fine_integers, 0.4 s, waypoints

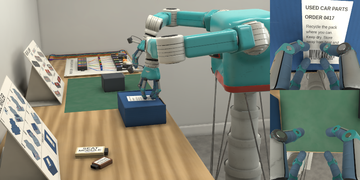R 459 -188 960, 34 6 -94, -54 -81 -25, 56, tips 0 -34 123, 35 0 123, 0 35 123, -35 0 123. L 425 92 891, 14 0 -99, 81 -57 11, 29, tips 0 21 123, 22 0 123, 0 -22 122, -23 0 123. Base. Camera 424 1791 1372, 3 -97 -26, -100 -2 -4
45878,-18764,96022,-28026,8921,-4552,5577,0,-3419,12343,3451,0,12301,0,3498,12347,-3471,0,12336,42525,9167,89120,27242,14242,1894,2947,0,2122,12270,2181,0,12315,0,-2166,12219,-2294,0,12262,0,0,0

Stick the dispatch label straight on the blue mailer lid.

46100,-18710,95894,-28012,8940,-4604,5544,0,-3429,12341,3460,0,12295,0,3555,12343,-3462,0,12342,42535,9881,89211,27390,14310,1953,3153,0,2259,12364,2189,0,12369,0,-2431,12478,-2349,0,12442,-57,0,-3
